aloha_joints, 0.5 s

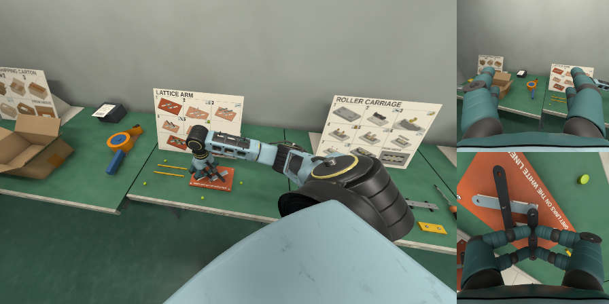R joints 32 35 -45 99 47 -98 -50, 455 -188 39, 0 0 -100, -4 100 0, 4, tips 19 -10 109, 19 10 109, -19 10 109, -19 -10 109. L joints 15 46 59 126 -78 87 -99, 377 376 540, 84 -55 -7, -55 -84 -1, 112, tips 19 66 131, 19 -66 131, -19 -66 131, -19 66 131. Torso joints 714. Base. Head -38 51. Camera 112 -46 628, 49 -39 -78, -62 -78 0
[0.258, 0.811, 1.030, 2.195, -1.353, 1.526, -1.726, 1.00, 0.019, 0.066, 0.131, 0.019, -0.066, 0.131, -0.019, -0.066, 0.131, -0.019, 0.066, 0.131, 0.566, 0.611, -0.784, 1.731, 0.814, -1.715, -0.878, 0.04, 0.019, -0.010, 0.109, 0.019, 0.010, 0.109, -0.019, 0.010, 0.109, -0.019, -0.010, 0.109, 0.714, 0.000, 0.000, 0.000, -0.670, 0.892]

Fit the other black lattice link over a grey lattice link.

[0.258, 0.811, 1.030, 2.195, -1.353, 1.526, -1.726, 1.00, 0.019, 0.066, 0.131, 0.019, -0.066, 0.131, -0.019, -0.066, 0.131, -0.019, 0.066, 0.131, 0.562, 0.616, -0.783, 1.731, 0.814, -1.709, -0.881, 0.00, 0.019, -0.007, 0.107, 0.019, 0.005, 0.105, -0.019, 0.007, 0.106, -0.019, -0.007, 0.106, 0.714, 0.000, 0.000, 0.000, -0.669, 0.893]
